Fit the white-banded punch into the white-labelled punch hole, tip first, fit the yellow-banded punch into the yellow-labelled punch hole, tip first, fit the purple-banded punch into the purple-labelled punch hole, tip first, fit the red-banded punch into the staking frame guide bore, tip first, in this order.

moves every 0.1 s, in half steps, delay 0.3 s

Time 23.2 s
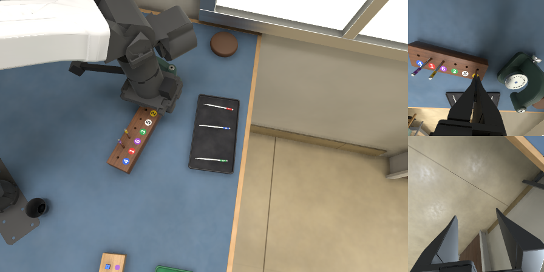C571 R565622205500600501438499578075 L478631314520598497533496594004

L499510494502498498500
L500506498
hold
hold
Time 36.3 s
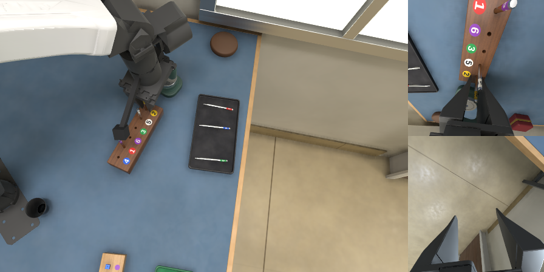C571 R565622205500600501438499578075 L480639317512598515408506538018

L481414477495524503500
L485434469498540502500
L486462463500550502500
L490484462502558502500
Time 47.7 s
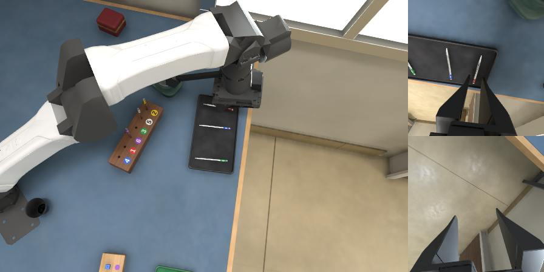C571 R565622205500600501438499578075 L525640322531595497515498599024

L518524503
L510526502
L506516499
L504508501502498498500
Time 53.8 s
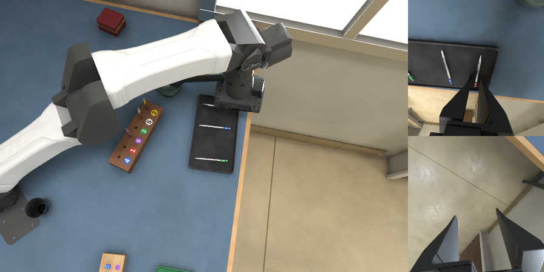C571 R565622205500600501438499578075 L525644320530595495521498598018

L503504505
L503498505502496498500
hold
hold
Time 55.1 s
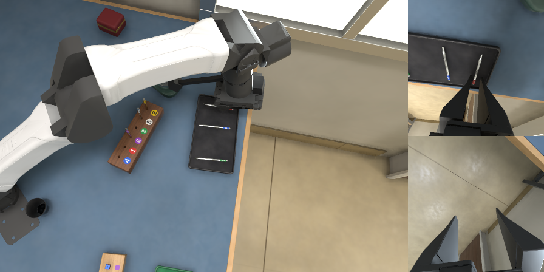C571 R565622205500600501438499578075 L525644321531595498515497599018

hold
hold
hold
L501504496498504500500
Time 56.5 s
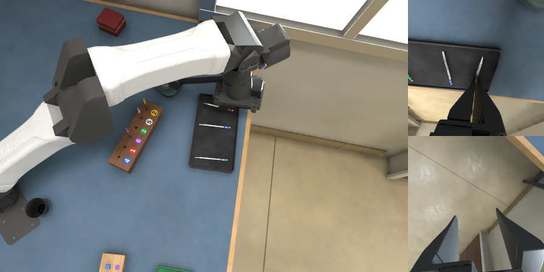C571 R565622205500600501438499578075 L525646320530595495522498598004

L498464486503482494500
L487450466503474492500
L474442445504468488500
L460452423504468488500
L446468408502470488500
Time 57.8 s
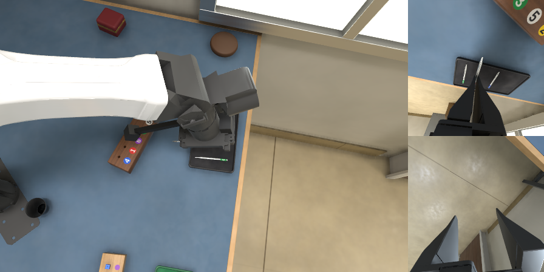C571 R565622205500600501438499578075 L503638291531595500501499600004

L475522464499484494500
L486522475499486494500
L494520485
L503520494501494496500
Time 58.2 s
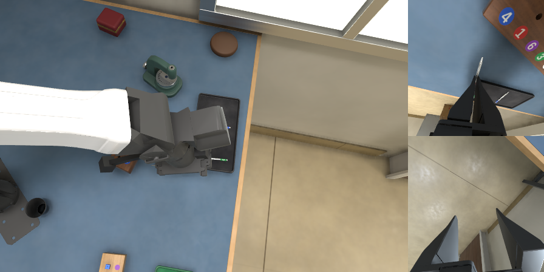C571 R565622205500600501438499578075 L494641280532595501494501600004

L506520501
L508520503
L503518505
L501510504502498500500
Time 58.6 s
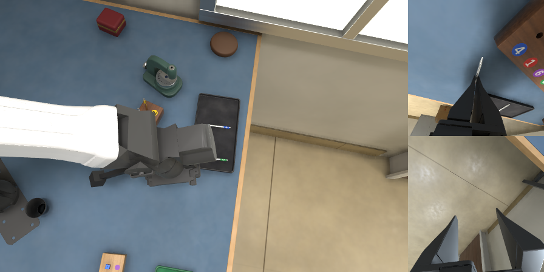C571 R565622205500600501438499578075 L491645277532595502489502599004

L502506502
hold
hold
L501504504502498500517
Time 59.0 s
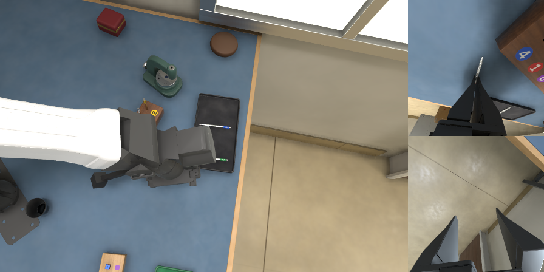C571 R565622205500600501438499578075 L491647277532595502489502599004

hold
L503506494496500499500
hold
L493500493495500507500
L475488490495498521500
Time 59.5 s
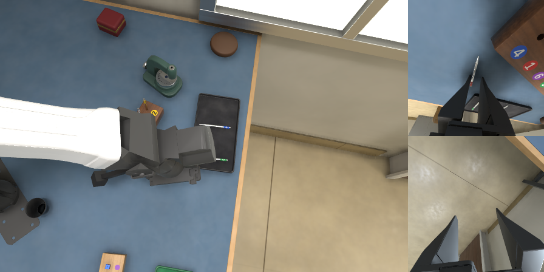C571 R565622205500600501438499578075 L491647278532595504488499599020

L469480489492498537500
L471480489492498551500
L475486492492498560500
L477492492491498565500
L477494492494498564500
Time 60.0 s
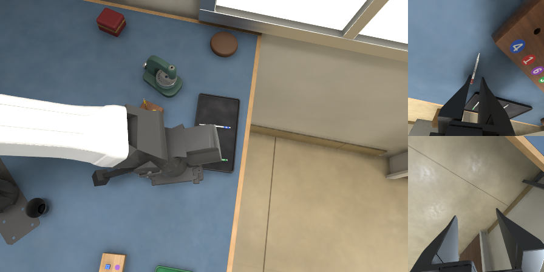C571 R565622205500600501438499578075 L492645278527596503488500599021

L479496493494498562500
L479498493495498554500
L485500495497498546500
L486502498498498536500
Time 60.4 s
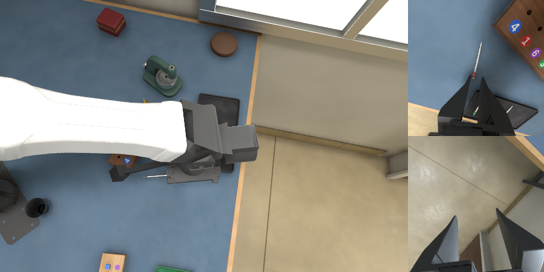C571 R565622205500600501438499578075 L495644277500600500488500599021

L490502498
L492502499
L496500499
L498500502
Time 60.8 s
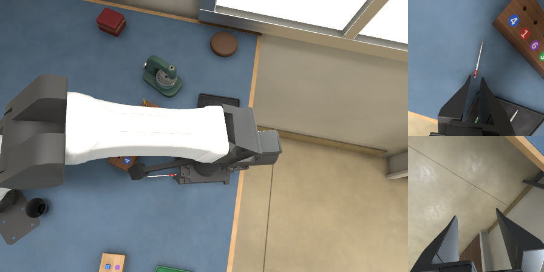C571 R565622205500600501438499578075 L496645277485599499488500599021

L498500502
hold
hold
L496510499502496502500
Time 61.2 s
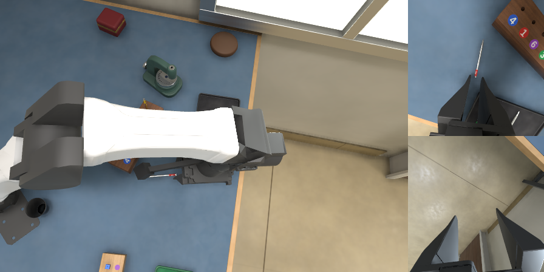C571 R565622205500600501438499578075 L496646277481598498488499599021

L494518497
L492526497501494504500
L496526497501496504500
L500522500
hold
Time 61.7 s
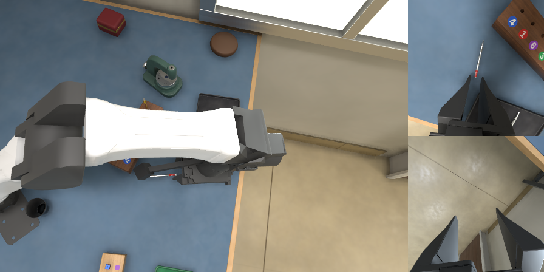C571 R565622205500600501438499578075 L496646277479598498487499599021

L502508500
hold
hold
L502508500500500500500
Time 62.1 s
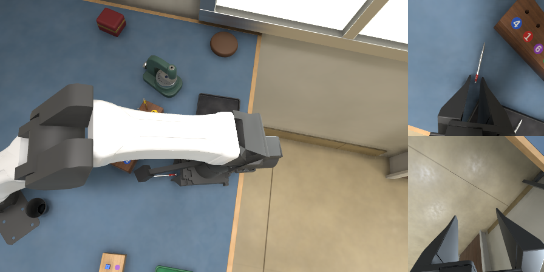C571 R565622205500600501438499578075 L495649277477597498486499599021

L502508500500500500480
hold
hold
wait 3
L495484505502502502500
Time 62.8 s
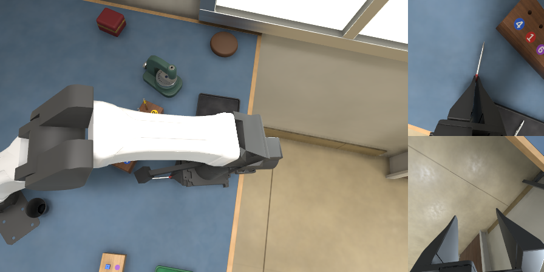C571 R565622205500600501438499578075 L495649276477597497486500599004

L491464505501504504500
L493456505502504502500
L493458505504504503500
L493468505
hold
L495488505502502500500
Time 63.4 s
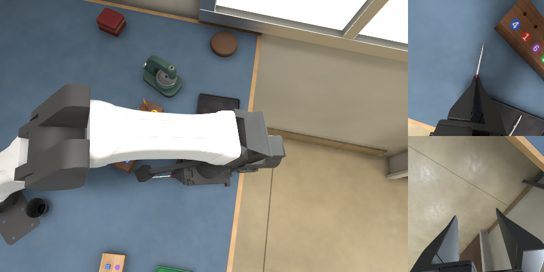C571 R565622205500600501438499578075 L495645277478597497486500599004

hold
hold
L513494506506498485500
L530492513511494469500
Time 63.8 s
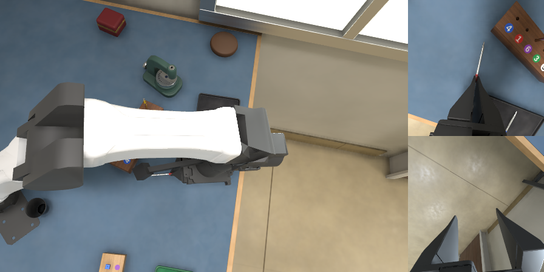C571 R565622205500600501438499578075 L495643277478597498487499599004

L539480522516490454500
L541468533517490442500
L537454546518492436500
L533440560521494434500
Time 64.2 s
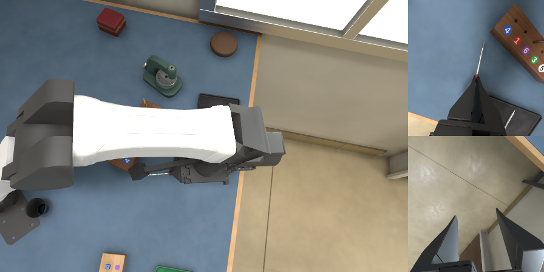C571 R565622205500600501438499578075 L495641277482598499486498599004

L531432572521494434500
L528428579520494436500
L527424583518494438500
L527420583516496440500
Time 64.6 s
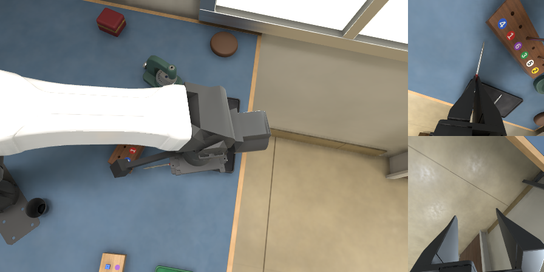C571 R565622205500600501438499578075 L496633284512599507479495598004

L526416589516496440500
L524412593518498438500
L521408595520498438500
L521406595520498436500
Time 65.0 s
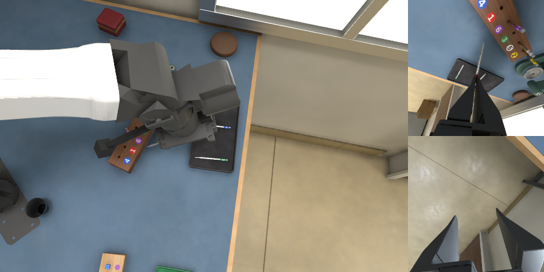C571 R565622205500600501438499578075 L496623295534593515473494596004

L522404593522498437500
L522406591522498437500
L522410589522496437500
L523414585523496435500
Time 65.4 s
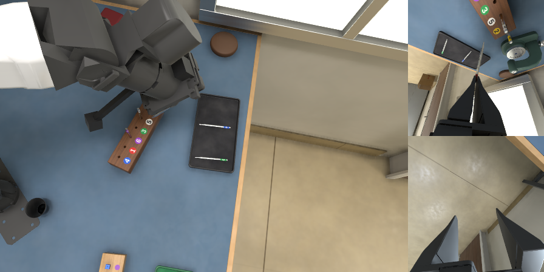C571 R565622205500600501438499578075 L496610310559577526466494594004

L522420578523496435500
L521424572523494433500
L518432566525494433500
L515442557525494431500
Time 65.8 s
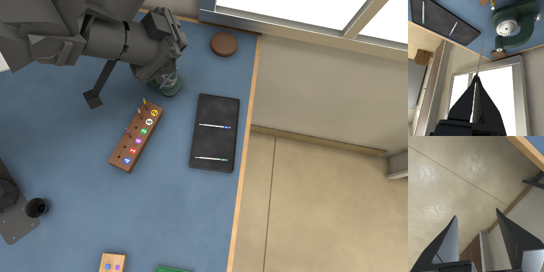C571 R565622205500600501438499578075 L495601322573560534460495592004

L509458544524494437500
L505472529521496445500
L501482516517498456500
L501490508511498469500
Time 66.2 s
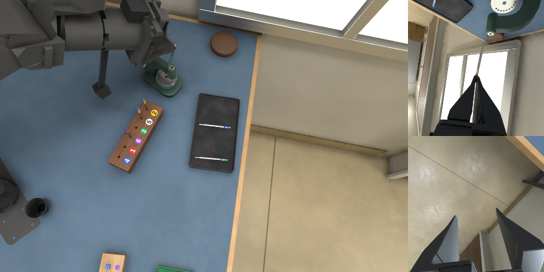C571 R565622205500600501438499578075 L494599331583534543454499589004

L499492504507500479500
L500492502504500488500
L500490500
hold
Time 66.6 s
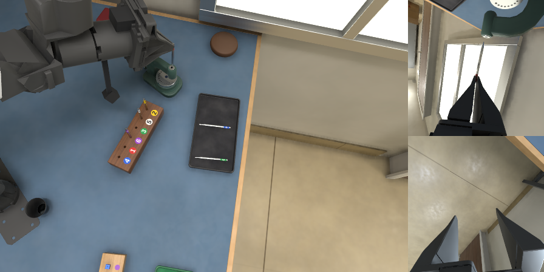C571 R565622205500600501438499578075 L493601333586522546452501588004

L502492498
L502492498501502496500
hold
hold
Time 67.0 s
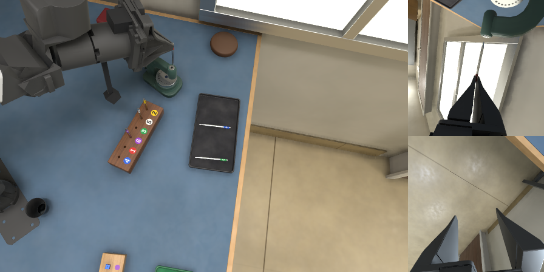C571 R565622205500600501438499578075 L492601333586519547452502588004

L496492501503496492500
L491494503504492490500
L491496503
L493494503503494492500
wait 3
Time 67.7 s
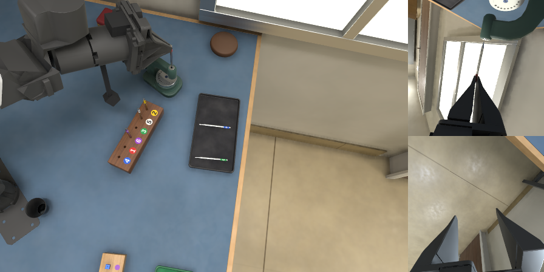C571 R565622205500600501438499578075 L491602333586518548451502587004

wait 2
L502496502500498498500
L502502502500500500500
L501510504498500502500
L501518504497500504500
L502518502497500504500
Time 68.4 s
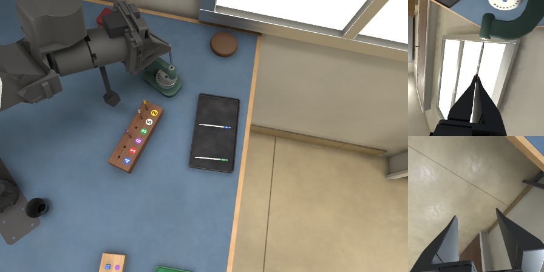C571 R565622205500600501438499578075 L491602333586517549450502587004

L502512502
hold
hold
hold
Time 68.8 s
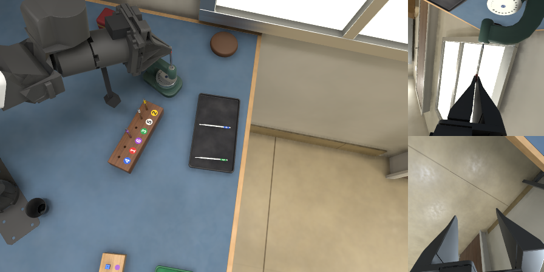C571 R565622205500600501438499578075 L491604333585519548450502587004

hold
L502506498498500500500
L502514498
L499532496493500503500
L492548497491500507500
L483574491486498514500
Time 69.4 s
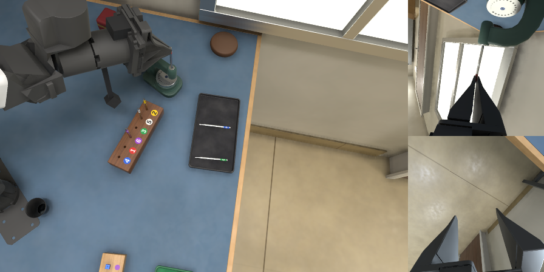C571 R565622205500600501438499578075 L492605333585519548450503587004

L476594486480498521500
L476588484480498523500
hold
L478570484
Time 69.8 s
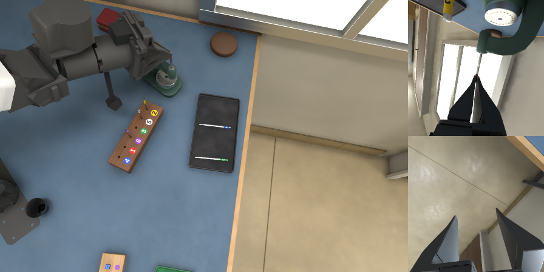C571 R565622205500600501438499578075 L491609333585521548450503587004

hold
hold
L480564487
L480572485
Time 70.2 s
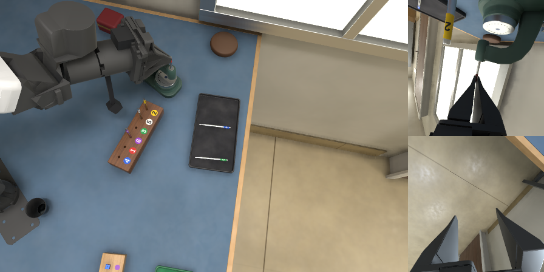C571 R565622205500600501438499578075 L491613333585523548450504587004

L480582485
L482578487
L487566490488500512500
L491558491491502509500
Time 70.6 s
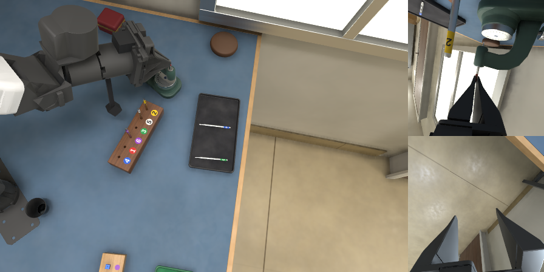C571 R565622205500600501438499578075 L491616333585525547450504587004

L492558489491502509500
L492560489
hold
hold
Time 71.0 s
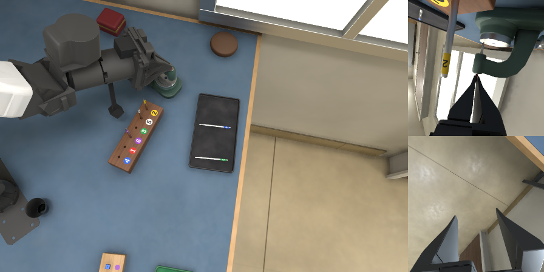C571 R565622205500600501438499578075 L491618333585522547451503587004

L482560487483498518500
hold
hold
L491530494490500511500
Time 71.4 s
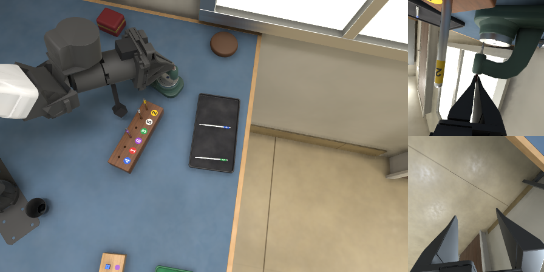C571 R565622205500600501438499578075 L492618333586518547452503588004

L500506502497500504515
L502500502500500502500
hold
hold
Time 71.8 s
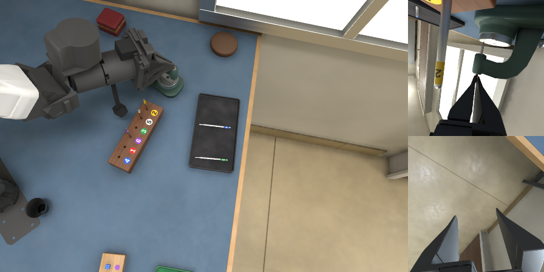C571 R565622205500600501438499578075 L492618333586518547452503588010

L498500502500500500512
L485504492497502506500
L473506481492504511500
L458496471492504513500
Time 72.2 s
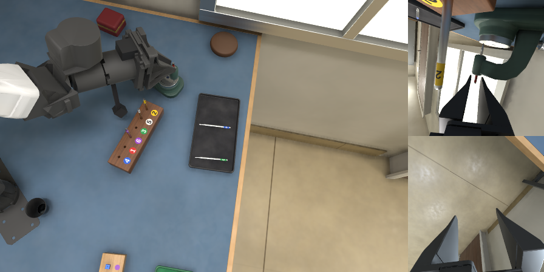C571 R565622205500600501438499578075 L492618333586518547452503588029

L451488464490504513500
L444478461
L440472460492504509500
L443472462495504507500
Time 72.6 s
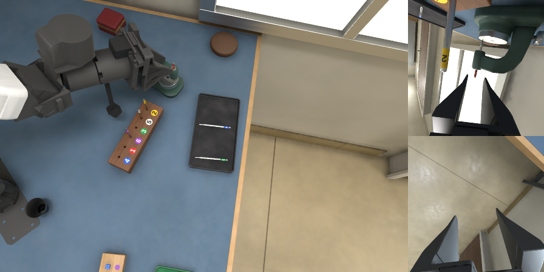C571 R565622205500600501438499578075 L488614332586520547452503588031

L451476466497502506500
L464482472497502504500
L475486480499502504500
L484496487
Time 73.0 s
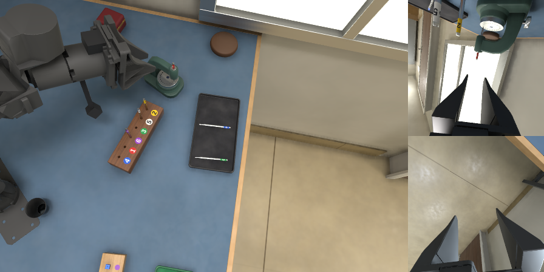C571 R565622205500600501438499578075 L480606328586519547452502588031

L491502492497502504500
L495506493
hold
hold
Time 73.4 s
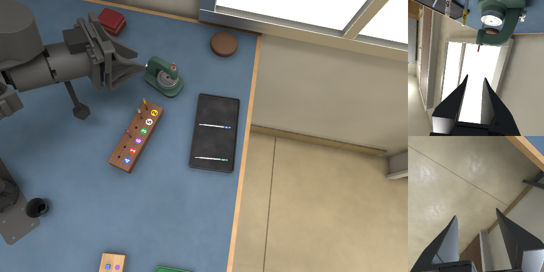C571 R565622205500600501438499578075 L477603326586519547452502588031

hold
hold
hold
hold
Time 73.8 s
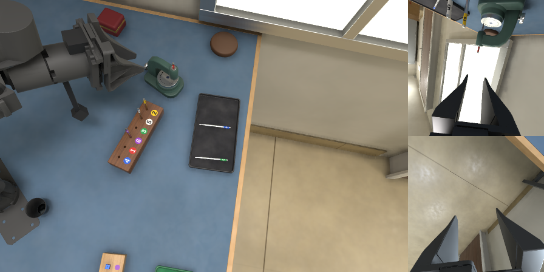C571 R565622205500600501438499578075 L477603325586519547452502588031

hold
hold
hold
hold
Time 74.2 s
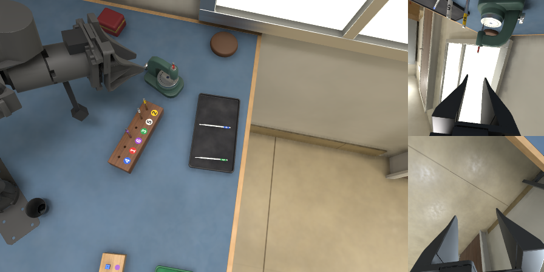C571 R565622205500600501438499578075 L477603325586519547452502588031

done
